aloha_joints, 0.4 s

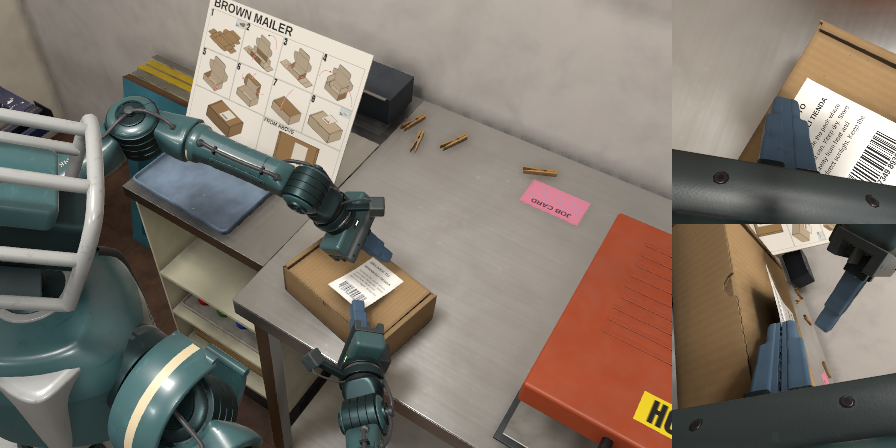R joints 117 110 -146 136 40 7 -54, 386 -253 96, 79 59 -12, 25 -13 96, 0. L joints 101 -9 -99 73 83 -51 3, 493 -235 121, 37 -49 -79, -93 -16 -33, 0. Torso joints 384. Base. Camera -163 -602 1041, 54 39 -75, 58 -82 0
[1.768, -0.163, -1.724, 1.269, 1.443, -0.884, 0.056, 0.00, 2.033, 1.920, -2.540, 2.380, 0.690, 0.122, -0.942, 0.00, 0.384, 0.000, 0.000, 0.000]

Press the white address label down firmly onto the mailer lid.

[1.725, -0.217, -1.776, 1.224, 1.405, -0.833, 0.088, 0.00, 1.986, 1.894, -2.510, 2.371, 0.665, 0.120, -0.945, 0.02, 0.384, 0.000, 0.000, 0.000]
